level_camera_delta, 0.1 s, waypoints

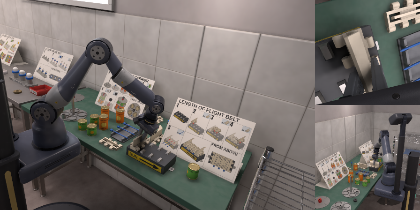R -20 602 949, -28 94 17, -78 -33 53, 14. Base. Camera 693, 4 39 92, 99 -11 0

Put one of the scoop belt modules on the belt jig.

R500501500501500500514 B500499500
